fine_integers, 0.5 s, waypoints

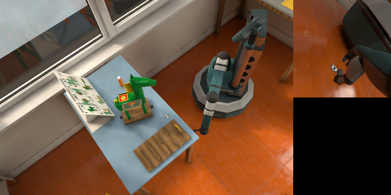R 104 392 32, -9 0 -100, 3 -100 -1, 18, tips 17 24 106, 17 70 107, 6 43 74. Base. Camera 152 1176 2108, 25 -42 -88, -95 -26 -14
10409,39190,3213,-31333,-506,1403,1823,1691,2364,10648,1734,7032,10745,600,4341,7406,0,0,0

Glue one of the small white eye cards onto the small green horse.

10287,39247,-433,-31317,-495,1412,1818,1707,2416,10570,1735,7051,10753,601,4345,7349,3,0,0
